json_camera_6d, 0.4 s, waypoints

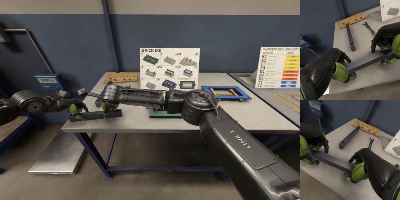R -234 66 570, -34 77 54, -14 -61 78, 25, tips 15 19 124, 15 74 125, 6 44 74, -10 40 66, -21 39 60. L -343 77 558, 33 71 62, 14 61 -78, 24, tips 15 -20 124, 15 -74 125, 6 -43 74, -10 -40 66, -21 -39 60. Base. Camera 442, 0 -78 -62
{"right": {"position": [-0.234, 0.066, 0.570], "rotation": [-0.930, -0.188, -0.317, -0.142, -0.610, 0.779], "gripper": 0.025, "thumb": [0.015, 0.019, 0.124], "index": [0.015, 0.074, 0.125], "middle": [0.006, 0.044, 0.074], "ring": [-0.010, 0.040, 0.066], "little": [-0.021, 0.039, 0.060]}, "left": {"position": [-0.343, 0.077, 0.558], "rotation": [0.933, -0.346, -0.101, 0.144, 0.614, -0.776], "gripper": 0.024, "thumb": [0.015, -0.020, 0.124], "index": [0.015, -0.074, 0.125], "middle": [0.006, -0.043, 0.074], "ring": [-0.010, -0.040, 0.066], "little": [-0.021, -0.039, 0.060]}, "base": [0.000, 0.000, 0.000]}

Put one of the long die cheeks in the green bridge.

{"right": {"position": [-0.234, 0.065, 0.569], "rotation": [-0.929, -0.190, -0.316, -0.140, -0.613, 0.778], "gripper": 0.017, "thumb": [0.015, 0.025, 0.124], "index": [0.015, 0.069, 0.125], "middle": [0.006, 0.044, 0.075], "ring": [-0.010, 0.040, 0.067], "little": [-0.021, 0.039, 0.060]}, "left": {"position": [-0.343, 0.075, 0.557], "rotation": [0.933, -0.346, -0.103, 0.143, 0.616, -0.774], "gripper": 0.018, "thumb": [0.015, -0.025, 0.124], "index": [0.015, -0.070, 0.125], "middle": [0.006, -0.043, 0.075], "ring": [-0.010, -0.040, 0.067], "little": [-0.021, -0.039, 0.060]}, "base": [0.000, 0.000, 0.000]}
